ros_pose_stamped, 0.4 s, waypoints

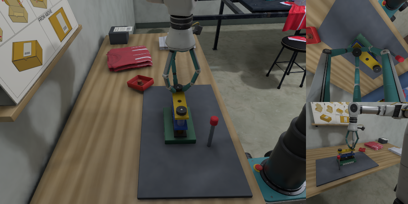R 513 -71 142, 0 0 -100, -15 99 0, 25, tips 0 -19 199, 16 10 199, -16 10 199. Camera 625 473 542, -4 -77 -64, -100 8 -4
pose: {position: {x: 0.5130, y: -0.0706, z: 0.1418}, orientation: {x: -0.075, y: 0.997, z: 0.001, w: 0.002}}
gripper: {position: 0.0251}
thumb: {thumb_x: 0.0000, thumb_y: -0.0191, thumb_z: 0.1986}
index: {index_x: 0.0165, index_y: 0.0101, index_z: 0.1986}
middle: {middle_x: -0.0156, middle_y: 0.0098, middle_z: 0.1987}

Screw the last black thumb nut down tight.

pose: {position: {x: 0.5125, y: -0.0707, z: 0.1418}, orientation: {x: -0.259, y: 0.966, z: 0.000, w: 0.001}}
gripper: {position: 0.0288}
thumb: {thumb_x: 0.0000, thumb_y: -0.0216, thumb_z: 0.1989}
index: {index_x: 0.0177, index_y: 0.0102, index_z: 0.1987}
middle: {middle_x: -0.0174, middle_y: 0.0113, middle_z: 0.1993}
